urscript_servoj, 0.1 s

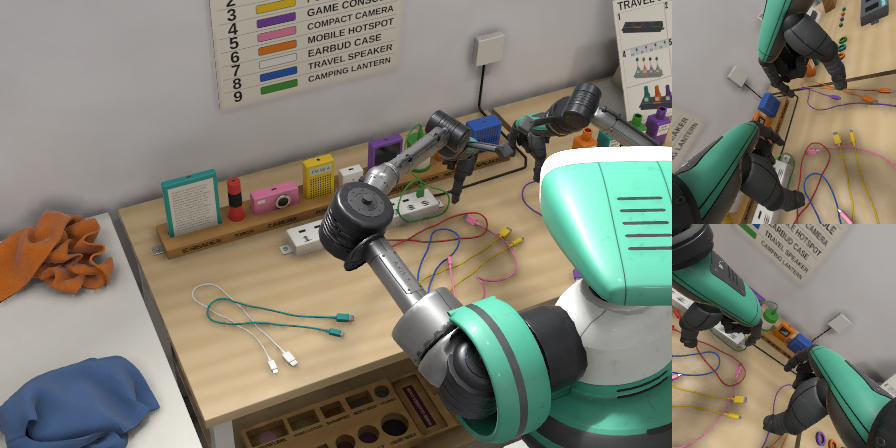R joints 69 48 -41 110 52 -93 42, 561 -203 185, -1 2 -100, 100 2 -1, 49, tips 15 3 125, 15 89 125, 6 44 74, -10 40 66, -22 40 59. L joints 116 16 -106 79 96 -46 18, 590 -82 151, 1 0 -100, -68 74 0, 51, tips 15 -3 125, 16 -93 126, 6 -44 74, -10 -40 66, -21 -39 60. Torso joints 200. Base. Camera -589 734 1324, 67 -31 -67, -41 -91 1
servoj([1.2076, 0.8438, -0.7133, 1.9284, 0.9054, -1.6190, 0.7329]) # right
rq_move(126) # right
set_thumb([0.015, 0.003, 0.125]) # right
set_index([0.015, 0.089, 0.125]) # right
set_middle([0.006, 0.044, 0.074]) # right
set_ring([-0.010, 0.040, 0.066]) # right
set_little([-0.022, 0.040, 0.059]) # right
servoj([2.0222, 0.2737, -1.8471, 1.3805, 1.6762, -0.8054, 0.3075]) # left
rq_move(120) # left
set_thumb([0.015, -0.003, 0.125]) # left
set_index([0.016, -0.093, 0.126]) # left
set_middle([0.006, -0.044, 0.074]) # left
set_ring([-0.010, -0.040, 0.066]) # left
set_little([-0.021, -0.039, 0.060]) # left
set_torso([0.200])
set_base([0.000, 0.000, 0.0000])

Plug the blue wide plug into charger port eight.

servoj([1.1918, 0.8467, -0.6679, 1.9063, 1.0133, -1.5932, 0.6705]) # right
rq_move(156) # right
set_thumb([0.015, 0.012, 0.125]) # right
set_index([0.015, 0.080, 0.125]) # right
set_ring([-0.010, 0.040, 0.065]) # right
servoj([2.0991, 0.3063, -1.9260, 1.5142, 1.5386, -0.8033, 0.6469]) # left
rq_move(152) # left
set_thumb([0.015, -0.012, 0.125]) # left
set_index([0.016, -0.083, 0.126]) # left
set_base([0.000, 0.000, 0.0002])
